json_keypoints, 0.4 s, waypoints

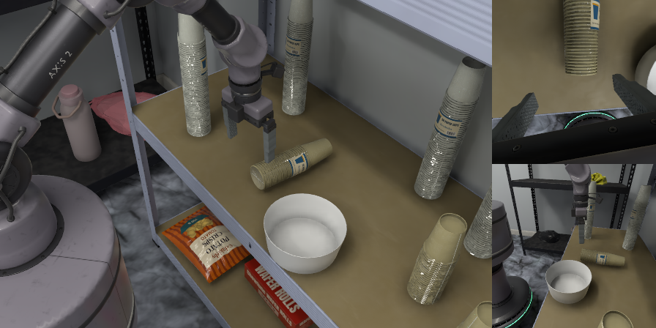R 441 -333 137, 5 -6 -100, -61 -80 1, 110. Camera -422 -444 904, 72 10 -69, 14 -99 0
{"arm": {"points": [435.0, -326.3, 256.9, 480.6, -281.3, 136.3, 401.9, -384.8, 138.1]}}

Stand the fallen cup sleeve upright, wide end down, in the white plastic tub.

{"arm": {"points": [501.1, -427.7, 175.0, 561.6, -399.0, 56.1, 462.2, -482.7, 56.4]}}
